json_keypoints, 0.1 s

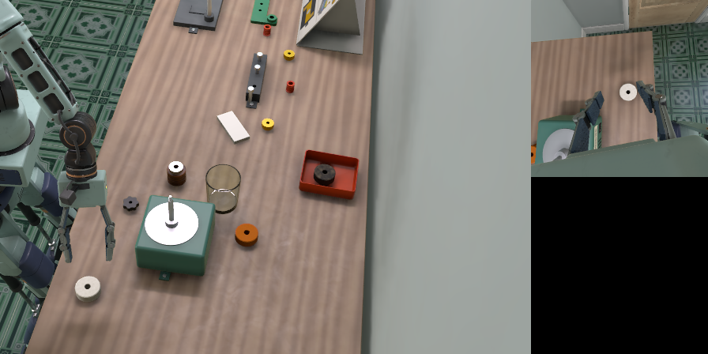R 302 -344 1040, 5 -46 -88, -99 -12 0, 75. Base. Camera 617 -1239 2388, 4 65 -76, 100 2 7
{"arm": {"points": [295.5, -288.3, 1146.3, 349.0, -338.3, 1040.1, 255.1, -349.8, 1040.4]}, "base": [0.0, 0.0, 0.000]}

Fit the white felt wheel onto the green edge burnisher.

{"arm": {"points": [287.9, -293.5, 1099.9, 338.4, -348.6, 994.8, 244.0, -354.5, 995.0]}, "base": [0.1, 0.1, 0.000]}
